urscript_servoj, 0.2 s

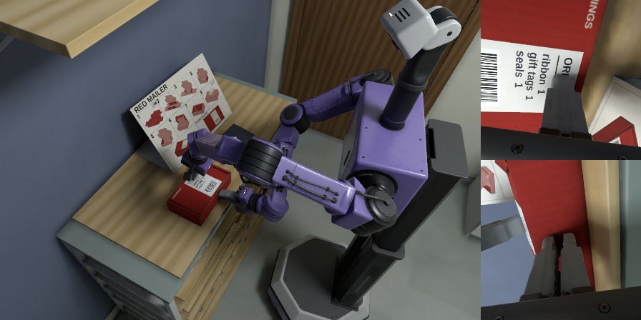R joints 60 -9 72 79 -48 125 158, 490 107 914, 92 -18 -33, -33 7 -94, 9. L joints 115 6 34 77 -40 -49 -41, 611 83 951, 22 -4 -97, 96 -19 22, 0. Torso joints 824. Base. Camera 252 736 1927, 17 -61 -77, -95 -30 2
servoj([1.0485, -0.1578, 1.2611, 1.3771, -0.8315, 2.1868, 2.7512]) # right
rq_move(232) # right
servoj([2.0114, 0.1055, 0.5972, 1.3440, -0.7041, -0.8468, -0.7099]) # left
rq_move(255) # left
set_torso([0.824])
set_base([0.000, 0.000, 0.0000])

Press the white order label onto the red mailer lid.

servoj([1.0470, -0.1549, 1.2677, 1.3720, -0.8245, 2.1746, 2.7527]) # right
rq_move(230) # right
servoj([2.0988, 0.1204, 0.5464, 1.5311, -0.7558, -0.7541, -0.6459]) # left
